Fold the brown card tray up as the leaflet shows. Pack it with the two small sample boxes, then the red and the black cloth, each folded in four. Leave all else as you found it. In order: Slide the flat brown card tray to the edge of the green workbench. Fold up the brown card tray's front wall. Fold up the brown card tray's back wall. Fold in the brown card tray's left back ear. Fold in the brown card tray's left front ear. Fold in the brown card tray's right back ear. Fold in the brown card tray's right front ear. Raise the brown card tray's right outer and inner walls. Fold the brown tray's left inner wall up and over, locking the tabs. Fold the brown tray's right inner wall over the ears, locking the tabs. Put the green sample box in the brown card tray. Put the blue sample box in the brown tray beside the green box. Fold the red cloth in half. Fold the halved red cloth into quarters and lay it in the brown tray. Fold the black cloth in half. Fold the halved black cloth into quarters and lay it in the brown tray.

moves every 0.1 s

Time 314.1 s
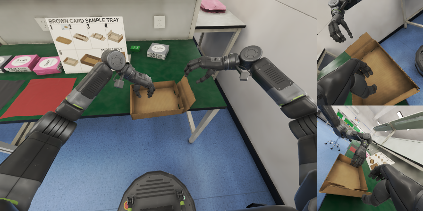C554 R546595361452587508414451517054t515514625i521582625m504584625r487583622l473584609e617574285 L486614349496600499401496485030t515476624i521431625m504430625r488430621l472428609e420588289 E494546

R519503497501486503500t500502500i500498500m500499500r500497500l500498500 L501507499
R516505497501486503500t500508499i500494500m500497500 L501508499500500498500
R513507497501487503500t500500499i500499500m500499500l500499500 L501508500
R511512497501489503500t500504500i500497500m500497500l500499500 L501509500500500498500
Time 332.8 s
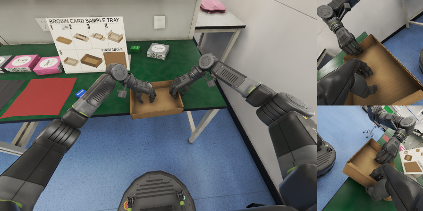C554 R531623356497600499401496484006t515540622i521561625m503561625r488562621l472561609e599574301 L487626350501600500401501485031t516477625i521431625m504430625r488430621l472428609e421594286 E494546

hold
R499496500
Ri499486495m501493498r500497499l501496499
R499497500 L498514497
Lt498499500
Lm500501500
Lt498499500
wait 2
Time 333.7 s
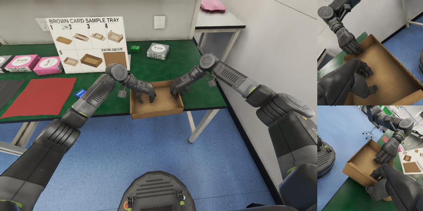C554 R531623356495600499401495484004t515540622i520559625m505559625r487560621l472559610e599575301 L487626350502600500401502484030t516476624i521431625m504431625r488430621l472428609e421594286 E494546

Lt498498500
R499498500501501498500 Lm500499500
R499499500501501496500
R499500500501501496500
R499500500501501496500
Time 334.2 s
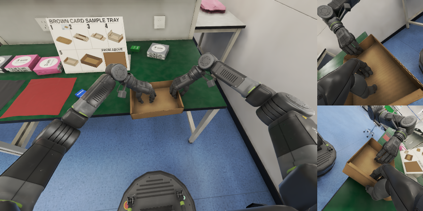C554 R531624356499600500401499484004t515540622i520559625m505559625r487560621l472559609e598574301 L487626350501600500401501484031t516476624i521430625m504430625r488430621l472428609e421594286 E494546

R499500500501501496500
R499500500501500496500
R499501499500500496500 Li501500500
R499501499500500496500
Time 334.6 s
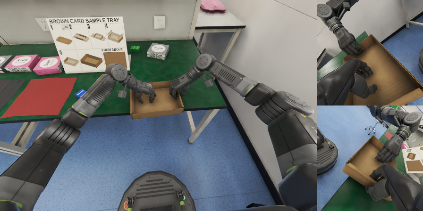C554 R531624357504600501401504484004t515540622i520559625m505559625r487560620l472558609e598574302 L487627350501600500401501484030t515475624i521430625m504430625r488430621l472428609e421594286 E494546

R499502500501501496500 Li501501500
R500503500501500495500 L499514498
R500504499501500495500 Li500501500
R500505500500500495500 Li499500500
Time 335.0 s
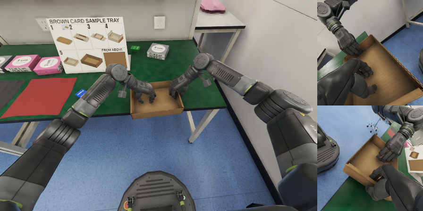C554 R531625357509600502402510484004t515540622i520559625m505559624r487559620l472558609e597573303 L487627350501600500401501484030t515475624i522430625m504430625r488430621l472428609e421594287 E494546

R500506500500501496500t503524489m500493497r500499500 Lt498500501
R500506500500501496500
R501507500500501495500
R501508500500500495500
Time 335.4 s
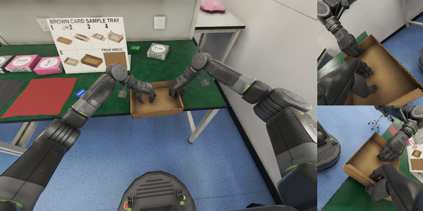C554 R531625357514599503402514485004t515539622i520558624m504559624r487559620l472557609e596572304 L487627350501600500401501484030t515475624i521430625m504430625r488430621l472428609e421594287 E494546

R501509500500500495500
R501510500500500495500 Lt499501500
R501511500500500494500
R502512500500500495500
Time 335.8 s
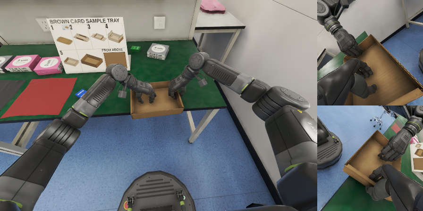C554 R531625357519598504403520485004t515539623i520558624m504558624r487559620l473556609e595571305 L487627350501600501401501484030t515475624i521430625m504430625r488430621l472428609e422594287 E494546

R502512500500500495500i500488495m500495498l500501500 Lt500501501
R502513500500501495500t503526488i500487495r501498500
R502514500499500494500
R503515500499500495500
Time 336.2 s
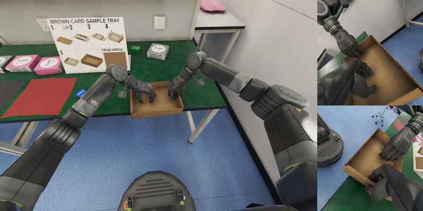C554 R530625357524597505404525485004t515538623i520557624m504558623r488558621l473557609e593570306 L487627350501600501401501484030t515475624i521430625m504430625r488430621l472428609e422594287 E494546

Lt500502501
L500514499
hold
Lt501502501
Lt501502501
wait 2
R504512500 L499512499
R504511500 L499508499
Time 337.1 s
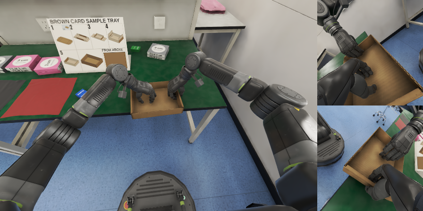C554 R530625357526596505405526485004t515538623i520557624m504558623r488558621l473557609e593570307 L487627350501600501401501485030t514475624i521430625m504430625r488430621l472428609e422594287 E494546

R504509500 L499504499
R504508500 L499498499t502503501
R504507500 L500491499
R504505500 L500483499
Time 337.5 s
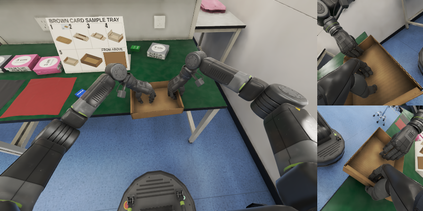C554 R531625356526596504405526485004t516538623i520557624m504558623r488558621l473557609e593570306 L487625349501600500401501485031t516477625i521430625m504430625r488430621l472428609e421594286 E494546

R503504499 L500477500t499500500
R503503499 L500475500t499499500
L500474499
R503503499 L500474499t500499499
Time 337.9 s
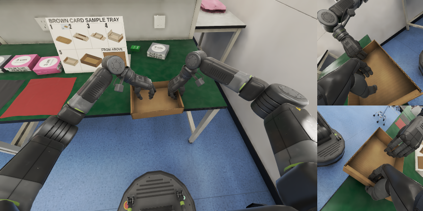C554 R531625356526596504405527485004t515538623i520558624m504558623r488558621l473557609e593570305 L487616349502600500401502485031t515477625i521430625m504430625r488430621l472428609e420591288 E494546

L499475499
L500477499
L500486499
L500494499
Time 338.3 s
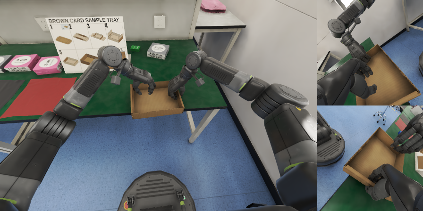C554 R531625356526596504405527485004t515538623i520558624m504558624r488558621l473557609e593570305 L487608349502600500401502485031t516476624i521430625m504430625r488430621l472428609e420587290 E494546

hold
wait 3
L500501500
hold
hold
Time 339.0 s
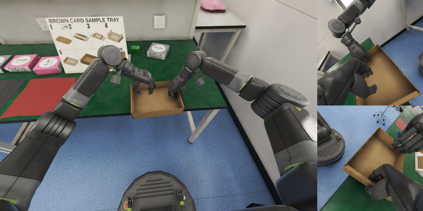C554 R531625356526596504405527485004t515538623i520558624m504558624r488558621l473557609e593570305 L487608349502600500401502485031t516476624i521430625m504430625r488430621l472428609e420587290 E494546

hold
R499502499 L496496497500499500500
R496502500 L490492495500497500500i500499500r500499500l500499500
R492501502 L482487492501495499500
R488501503 L476483490501494499500t499501500m500499500
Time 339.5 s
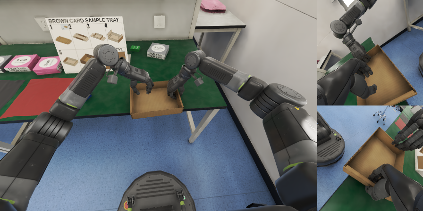C554 R529625357526596504405527485004t515538623i520557624m504558623r488558621l473557609e592570306 L483605348502600500402502481031t516476624i521430625m504430625r488429621l472427609e417587288 E494546

R486501503e487497506 L474481489500493499500
R486501503 L475481489500493499500l500499500
R487501503 L477483489500493499500
R487501503500501499500 L478484489500494499500t500501500i500499500m500499500r500499500
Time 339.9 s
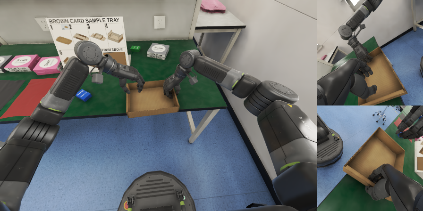C554 R525625358527596504405527485005t515538623i520557624m504558624r488558621l473557609e587569308 L474599344504600502404504472032t515477624i521429625m504429625r488429621l472427609e408587284 E494546

R487501503 L479485489500493499500
R487501503 L481487489500493500500t500502500i500498500m500499500r500498500l500499500
R487501503 L482489489500492500500m500499500
R487501504501501500500 L484491489500491499500t500502500i500498500m500498500r500498500l500498500
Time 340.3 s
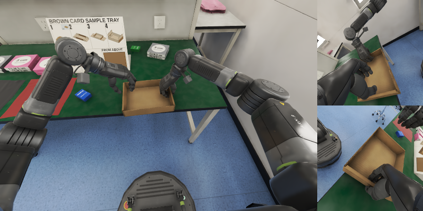C554 R519625360527596504405527486005t515538623i520557624m504558623r488558621l473557609e582569310 L466594340504600502407505463035t515478624i521428625m504428625r488427621l472426609e402586280 E494546

R487501504 L484491489500489499500l500498500
R487501504 L485492489500489500500t500503500i500498500m500498500r500498500l500497500
R487501503 L485491489501489500500
R487501503500501500500 L486492488501489500500t500503500i500498500m500498500r500498500l500498500
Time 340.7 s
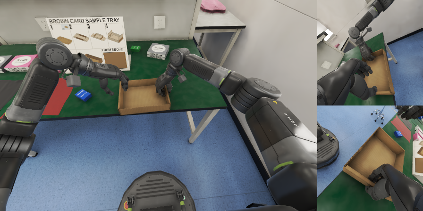C554 R514625362527596504405527487005t515538623i520557624m504558624r488558621l473557609e577569311 L460590336505600504414506450040t515481624i521426625m504426625r488425621l472423609e396586274 E494546

R487501503 L486492488500488499500
R487501504 L487493488500488499500t501502500i500498500m500497500r500498500l500498500
R487501504 L487492488500489499500i500498500
R487501503500501499500 L488493488500489500500t500502501i500497500m500497500r500497500l500497500
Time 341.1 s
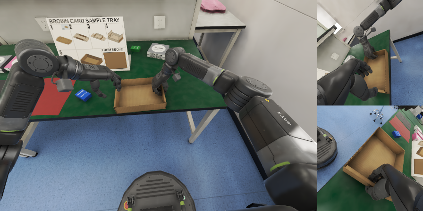C554 R509625364526596504404527487005t515538623i520557624m504558624r488558621l473557609e572569312 L455588331506600505423507437045t515483624i521423625m504423625r488423621l472421609e390586268 E494546

R488501503 L488493488501489500500i500498500
R487501503 L489493487501489500500t500502500i500498500m500498500r500498500l500498500
R488501504501501500500 L490494487500489500500
R487501503 L491494487500488500500t500502500i500498500m500498500r500498500l500498500
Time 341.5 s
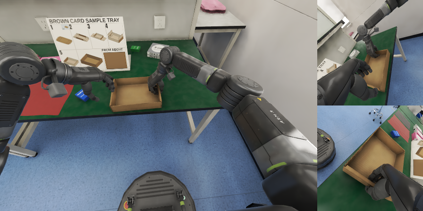C554 R504625365527596503404527489005t515538623i520557624m504558624r488558621l473557609e566569313 L450585327505600507434508426049t515485624i521421625m504420625r488421621l472418609e386584263 E494546

R488501503 L492495487500488499500t500502500
R488501504 L492496487501489499500t500503500i500498500m500498500r500498500l500498500
R488501504 L492496487500489500500i500498500r500498500
R487501504500501500500 L493496487500489500500t500502500i500498500m500498500r500498500l500498500
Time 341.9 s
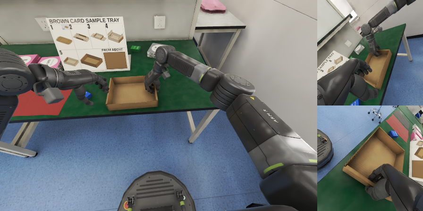C554 R499625367527596504404527489005t515538623i520557624m504558624r488558621l473557609e560568314 L447584322505600508446509416054t515488624i521419625m504418625r488418621l472416609e382583258 E494546

R487501503 L494497487500488500500t500502500i500498500r500498500
R488501503 L496498487501489500500i500498500m500498500r500498500l500498500
R491501503 L498498489501491500500
R493501502 L499499492500493500500
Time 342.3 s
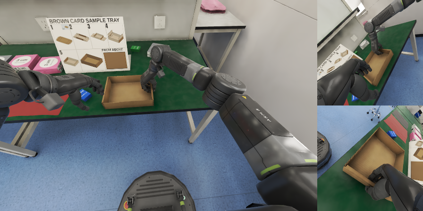C554 R494625369526596503404527490005t515538623i520557624m504558624r488558621l473557609e553567314 L445583317504599510459510409058t515490624i521416625m504416625r487416621l472414609e380582254 E494546

L500499495
hold
hold
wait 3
L502498500
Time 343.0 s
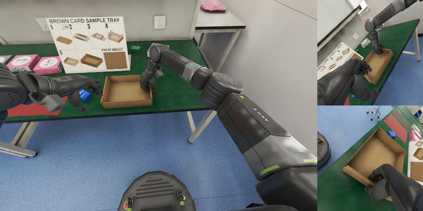C554 R493625369526596503404527490005t515538623i520557624m504558624r488558621l473557609e551567314 L444583316504599509462510408058t515490624i521416625m504416625r487416621l472413609e380582254 E494546

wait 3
Rt503521491i500490496
R501500499t502514495i500493498m500497499
Rt501505499i500498500m500499500r500499500
R500499499t500500499i500501500m500501500r500501500
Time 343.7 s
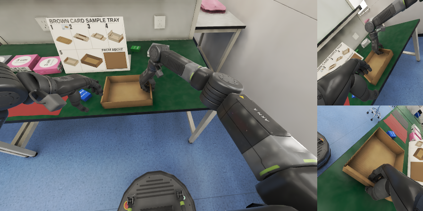C554 R493625369526596503404527490006t516537624i521558624m504558624r488558621l473557609e551567314 L445583316504599509462510408058t515490624i521416625m504416625r487416621l472413609e380582255 E494546

R500499499t500500499i500502500m500502500r500502500l500502500
R500497499t500502499i500500499m500500499r500501500l500501500
R500494499500501500500t500501500i499500500m500501500r500501500l500501500
R500490499t500498500i500503500m500504500r500504500l500504500
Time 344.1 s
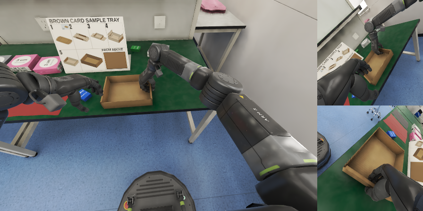C554 R492624369527596503404527490009t515535623i520559624m504560623r488559621l473559609e551566314 L445583316504600509462510408058t515490624i521416625m504416625r487416621l472413609e380582254 E494546

R500488499t500489500i500512501m500511501r500510500l500512500
R501487499t500492500i500507500m500505501r500504500l500507500
R501488499t500491501i500508501m500507502r500506501l500509500
R501489499i500503501m500503501r500504501e501492502
